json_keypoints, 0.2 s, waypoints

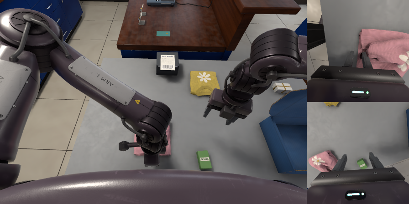R 354 -230 143, 0 0 -100, -39 -92 0, 69. L 254 3 22, 0 0 -100, 100 0 0, 26. Base. Head 0 57. Camera 125 -2 607, 54 0 -84, 0 -100 0
{"right": {"points": [353.7, -229.8, 262.9, 371.7, -188.7, 143.0, 336.8, -271.1, 142.9]}, "left": {"points": [254.2, 3.2, 142.1, 276.9, 3.0, 22.0, 231.2, 3.1, 22.1]}, "base": [0.0, 0.0, 0.000], "head": [-0.001, 1.000]}

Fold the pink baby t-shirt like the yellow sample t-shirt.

{"right": {"points": [353.5, -229.8, 263.0, 371.5, -188.7, 143.0, 336.6, -271.1, 142.9]}, "left": {"points": [244.1, 3.5, 143.6, 266.9, 3.2, 23.6, 221.2, 3.3, 23.6]}}
